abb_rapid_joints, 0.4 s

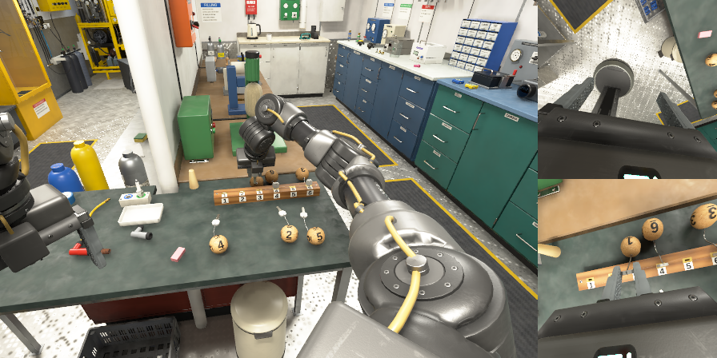R joints 64 59 -38 62 -81 -44 120, 600 -676 103, 35 -36 -86, -71 -70 0, 21. L joints 143 -16 -123 88 -39 52 -157, 448 -88 286, 0 0 -100, 0 -100 0, 110. Torso joints 773. Camera 102 -73 589, 49 -68 -55, -81 -59 0
T_ROB_R: MoveAbsJ [63.8,58.9,-38.1,61.8,-81.2,-44.3,119.7], vmax, fine, tool0;
T_ROB_R: g_MoveTo 21.1;
T_ROB_L: MoveAbsJ [142.6,-15.7,-123.5,88.0,-38.5,51.6,-157.1], vmax, fine, tool0;
T_ROB_L: g_MoveTo 110.0;
Set_torso [772.8];

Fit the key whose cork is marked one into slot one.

T_ROB_R: MoveAbsJ [68.7,51.8,-42.0,56.6,-80.4,-47.6,120.9], vmax, fine, tool0;
T_ROB_R: g_MoveTo 0.0;
T_ROB_L: MoveAbsJ [142.6,-15.7,-123.4,88.1,-38.5,51.4,-157.0], vmax, fine, tool0;
